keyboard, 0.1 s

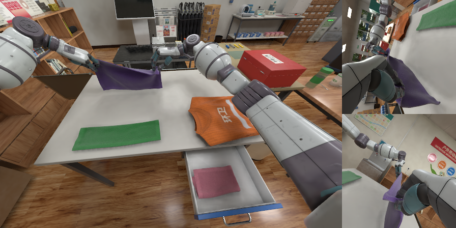R -92 348 679, -57 82 -5, -82 -57 -8, 0, tips 23 50 153, 29 69 155, 6 64 154. L -453 328 650, 8 83 56, -99 1 13, 0, tips 22 -47 154, 30 -62 155, 5 -61 154. Base. Head -6 49. Camera 1349, 0 75 66, 100 0 0

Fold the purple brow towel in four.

R> a1 f9 s2 L> f9 s2 e1
